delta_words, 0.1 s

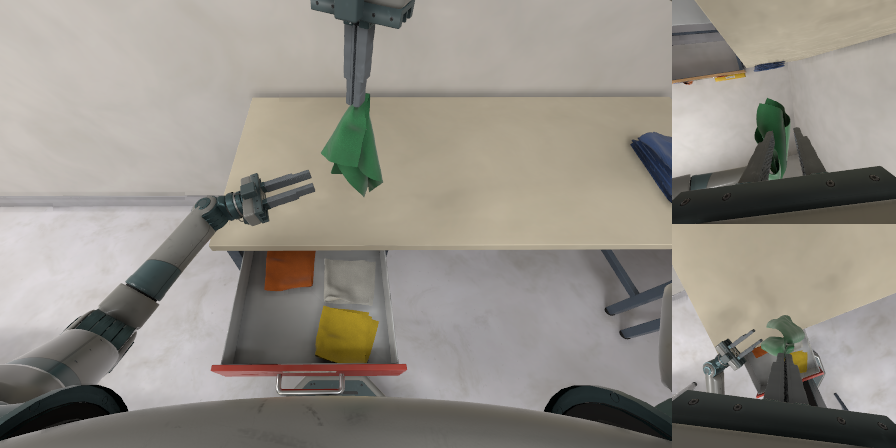R 34 263 446, 0 100 1, 87 0 -50, 2. L -71 515 487, 95 -19 24, -25 0 97, 36. Base. Head 0 55. Camera 1510, 0 82 57, 100 0 0

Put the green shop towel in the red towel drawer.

R right 0 close 2 L right 31 up 5 away 15 cw 4 tipright 1 B500500500
